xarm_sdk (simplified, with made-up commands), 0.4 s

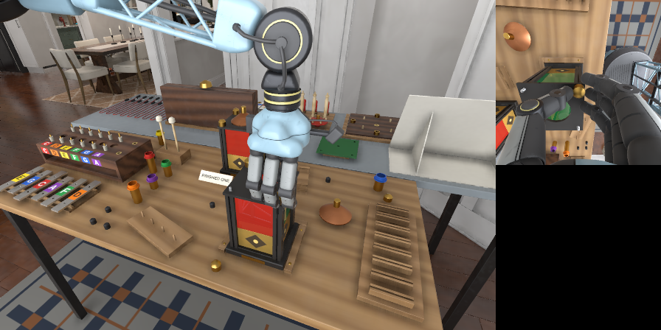R 521 -296 213, -1 0 -100, -99 17 2, 20, tips 0 -22 176, 30 13 176, 0 22 179, -30 14 176. Base. Camera 99 -362 541, 81 25 -53, 27 -96 -4
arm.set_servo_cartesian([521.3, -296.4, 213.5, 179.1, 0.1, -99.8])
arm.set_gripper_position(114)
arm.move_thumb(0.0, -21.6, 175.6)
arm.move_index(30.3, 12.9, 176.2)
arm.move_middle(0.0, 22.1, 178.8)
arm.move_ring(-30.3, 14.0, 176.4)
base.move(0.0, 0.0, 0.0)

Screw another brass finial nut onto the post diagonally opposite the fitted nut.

arm.set_servo_cartesian([520.0, -295.6, 213.6, 179.3, 0.1, -57.8])
arm.set_gripper_position(136)
arm.move_thumb(0.0, -24.1, 175.7)
arm.move_index(30.3, 15.8, 176.2)
arm.move_middle(0.0, 23.7, 178.8)
arm.move_ring(-30.3, 16.9, 176.4)
base.move(0.1, 0.0, 0.0)
